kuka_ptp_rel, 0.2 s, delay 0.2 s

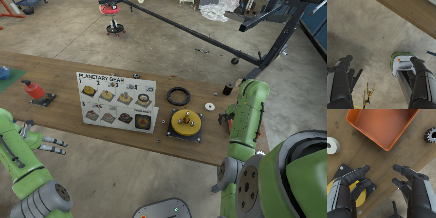R joints 36 -28 89 49 126 141 -105, 395 -420 115, 1 0 -100, -97 -26 -1, 51, tips 18 -34 147, 18 34 146, -18 33 147, -18 -33 147. L joints 32 -10 78 44 58 -145 116, 452 431 128, 0 0 -100, 0 -100 0, 126, tips 18 74 147, 18 -74 147, -18 -74 147, -18 74 147. Torso joints 772. Base. Head -13 53. Camera 106 -17 751, 59 -14 -80, -23 -97 0

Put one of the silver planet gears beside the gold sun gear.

R: PTP_REL {A1 6.41, A2 -0.05, A3 -0.02, A4 0.06, A5 -0.56, A6 0.43, A7 1.04}
R: GRIP(51.7)
